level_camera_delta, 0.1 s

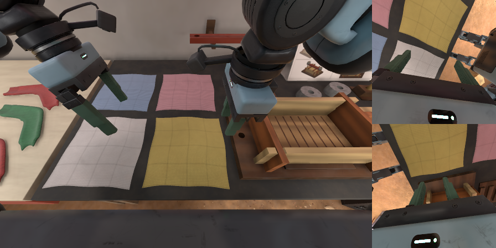R 99 241 177, 0 100 1, 0 -1 100, 44. L -155 214 188, 31 94 -16, 17 -22 -96, 110. Base. Head 0 55. Camera 405, 0 82 57, 100 0 0

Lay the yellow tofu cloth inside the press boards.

R500500500 L512501498508509512500 B500500500
